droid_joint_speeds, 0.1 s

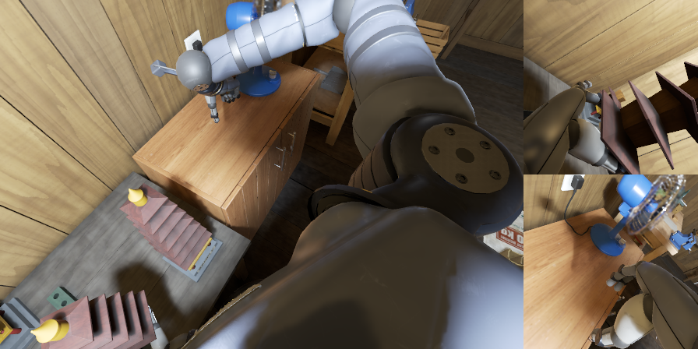R joints 94 50 -112 105 -126 88 -59, 548 -325 316, 0 0 -100, 50 -86 0, 68, tips 15 5 124, 24 88 125, 6 88 125, -10 40 66, -21 39 60. L joints -27 10 -48 94 74 98 29, 282 169 224, 98 13 16, 12 -99 7, 96, tips 13 6 124, 21 -78 125, 5 -153 102, -17 -145 97, -38 -123 85. Torso joints 830. Base. Head -44 59. Camera 99 -47 805, 37 -36 -86, -70 -71 0

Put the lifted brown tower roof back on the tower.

[0.00, 0.00, 0.00, 0.00, 0.00, 0.00, 0.00, 0.29, 0.000, 0.000, 0.000, 0.000, 0.000, 0.000, 0.000, 0.000, 0.000, 0.000, 0.000, 0.000, 0.000, 0.000, 0.000, 0.00, 0.00, 0.00, 0.00, 0.00, 0.00, 0.00, 0.00, 0.000, 0.000, 0.000, 0.000, 0.000, 0.000, 0.000, 0.000, 0.000, 0.000, 0.000, 0.000, 0.000, 0.000, 0.000, 0.000, 0.000, 0.000, 0.00, 0.21, 0.00]
